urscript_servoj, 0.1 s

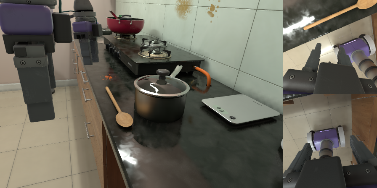R joints -18 26 -7 114 -23 47 29, 413 -118 197, 0 0 -100, 0 -100 0, 94. L joints 15 40 8 87 -22 49 -29, 531 250 144, 7 -14 -99, -54 -84 8, 42. Torso joints 264. Camera 447 -410 328, 35 84 -42, 93 -36 6
servoj([-0.3143, 0.4490, -0.1151, 1.9842, -0.4016, 0.8269, 0.5000]) # right
rq_move(0) # right
servoj([0.2655, 0.6937, 0.1331, 1.5219, -0.3763, 0.8570, -0.5092]) # left
rq_move(140) # left
set_torso([0.264])

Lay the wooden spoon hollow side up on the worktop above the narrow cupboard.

servoj([0.3383, 0.7464, 0.1961, 1.4493, -0.3710, 0.8753, -0.7033]) # left
